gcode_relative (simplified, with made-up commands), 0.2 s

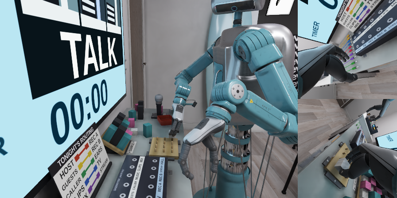R 342 107 67, 33 1 -94, -1 100 0, 30, tips 15 23 124, 21 68 126, 4 68 125. L 266 541 165, -14 32 -94, -92 -40 0, 58, tips 15 -10 124, 21 -83 125, 4 -84 125. Base. Camera 344 987 482, 13 -95 -27, -99 -13 -1

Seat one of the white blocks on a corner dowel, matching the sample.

T1 G91 G1 X1.2 Y1.7 Z0.6 A0.3 B1.5 C2.5 S15.2
